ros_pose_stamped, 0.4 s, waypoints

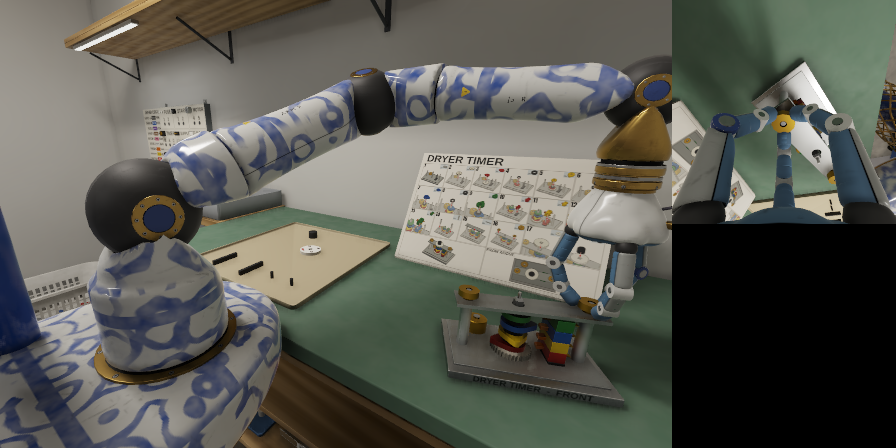R 387 -440 108, 0 -1 -100, -69 72 -1, 21, tips 0 -18 146, 16 7 146, -18 11 146. Base. Camera -96 -367 320, 79 55 -29, 57 -82 0
pose: {position: {x: 0.3870, y: -0.4403, z: 0.1081}, orientation: {x: 0.371, y: -0.928, z: 0.004, w: 0.001}}
gripper: {position: 0.0212}
thumb: {thumb_x: 0.0000, thumb_y: -0.0176, thumb_z: 0.1460}
index: {index_x: 0.0155, index_y: 0.0073, index_z: 0.1459}
middle: {middle_x: -0.0181, middle_y: 0.0106, middle_z: 0.1459}
base: {forward: 0.0000, left: 0.0000, turn_left: 0.000}

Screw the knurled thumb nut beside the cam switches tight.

pose: {position: {x: 0.3873, y: -0.4402, z: 0.1078}, orientation: {x: 0.337, y: -0.941, z: 0.004, w: 0.000}}
gripper: {position: 0.0258}
thumb: {thumb_x: 0.0000, thumb_y: -0.0204, thumb_z: 0.1460}
index: {index_x: 0.0170, index_y: 0.0086, index_z: 0.1463}
middle: {middle_x: -0.0203, middle_y: 0.0126, middle_z: 0.1463}
base: {forward: 0.0000, left: -0.0001, turn_left: 0.000}
